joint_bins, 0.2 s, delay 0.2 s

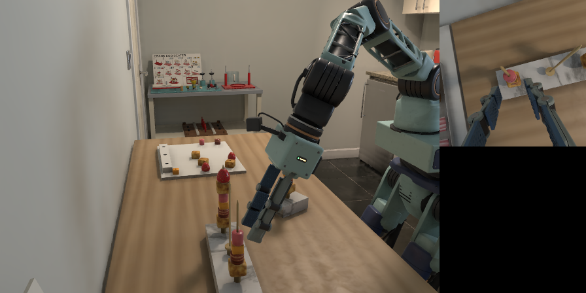R joints -23 58 36 61 -57 57 68, 640 413 156, 43 -1 -90, -1 -100 0, 42. Torso joints 405. Base. Camera 793 1010 504, -14 -94 -31, -99 15 -1

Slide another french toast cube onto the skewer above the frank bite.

149 109 132 163 126 116 135 80 128 128 128 128
